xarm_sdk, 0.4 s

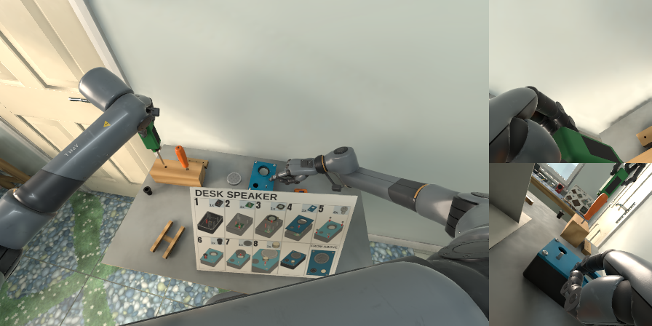R 492 -255 39, 11 27 -96, 35 89 30, 0, tips 35 78 94, 30 110 121, 6 40 64, -13 37 60. L 635 189 279, 2 19 -98, -98 19 2, 35, tips 18 -18 124, 26 -70 125, 6 -69 124, -14 -43 57. Base. Head -11 54. Camera 119 -13 734, 57 -12 -81, -20 -98 0
right.set_servo_cartesian([492.4, -255.0, 39.1, 162.8, 0.1, 158.7])
right.set_gripper_position(0)
right.move_thumb(35.5, 77.6, 94.2)
right.move_index(29.5, 110.2, 120.9)
right.move_middle(5.6, 40.5, 64.4)
right.move_ring(-13.0, 37.3, 59.7)
left.set_servo_cartesian([635.2, 189.0, 279.5, 178.9, 11.1, -101.0])
left.set_gripper_position(313)
left.move_thumb(17.7, -18.1, 123.6)
left.move_index(25.7, -70.4, 124.6)
left.move_middle(5.6, -69.4, 124.1)
left.move_ring(-13.6, -42.9, 56.6)
base.move(0.0, 0.0, 0.0)
head.move(-11.4, 54.3)

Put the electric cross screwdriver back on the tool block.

right.set_servo_cartesian([490.4, -257.6, 27.9, 165.3, 0.2, 158.7])
right.move_thumb(35.1, 77.6, 94.3)
right.move_index(28.6, 94.4, 125.2)
right.move_middle(5.6, 40.5, 64.3)
right.move_ring(-12.8, 37.3, 59.6)
left.set_servo_cartesian([636.1, 187.7, 272.0, 178.7, 11.2, -101.1])
left.set_gripper_position(178)
left.move_thumb(22.2, -59.0, 108.6)
left.move_index(24.6, -50.2, 118.0)
left.move_middle(5.6, -51.0, 116.4)
left.move_ring(-13.5, -43.0, 56.6)
